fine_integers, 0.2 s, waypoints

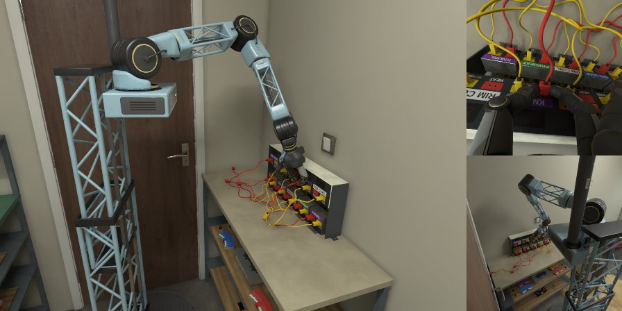R 722 88 188, 35 14 -93, -37 93 0, 15, tips 0 -20 175, 30 125 157, 0 19 177, -30 124 158. Base. Camera 285 -1076 737, 11 94 -34, 99 -11 2
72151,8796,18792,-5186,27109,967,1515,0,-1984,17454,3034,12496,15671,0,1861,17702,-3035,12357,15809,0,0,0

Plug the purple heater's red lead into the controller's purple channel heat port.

71744,8647,18767,-5222,27139,969,24,0,410,16326,3034,12527,15695,0,-1774,15801,-3034,12372,15805,-6,0,0
